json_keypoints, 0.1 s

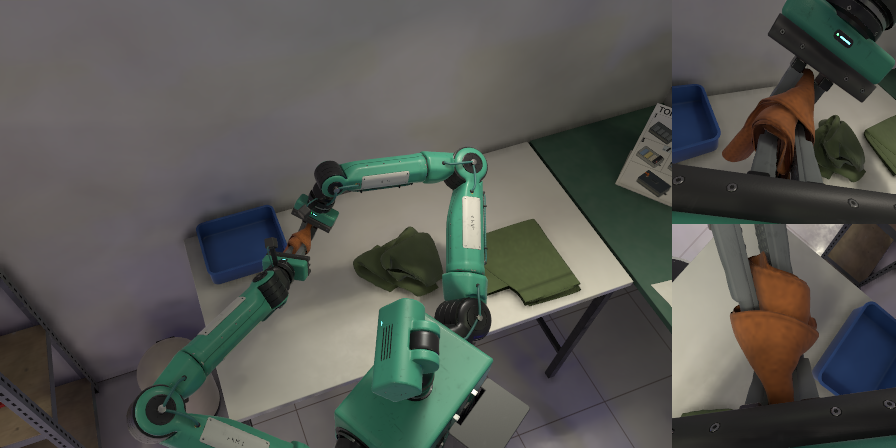R 530 -168 307, 10 46 -88, 94 26 24, 14. L 510 -134 334, 33 -85 -40, -90 -42 14, 12. Base. Camera -149 489 1650, 39 -45 -80, -77 -64 -1
{"right": {"points": [518.4, -222.4, 413.5, 514.4, -172.2, 303.3, 545.8, -163.4, 311.3]}, "left": {"points": [469.8, -31.8, 382.3, 495.1, -140.8, 336.1, 524.3, -127.3, 331.6]}, "base": [0.0, 0.0, 0.000]}

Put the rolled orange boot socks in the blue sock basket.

{"right": {"points": [518.7, -221.5, 414.0, 517.4, -171.3, 304.1, 543.2, -164.0, 310.6]}, "left": {"points": [468.2, -26.7, 384.6, 493.9, -135.6, 338.2, 522.4, -122.3, 333.9]}}
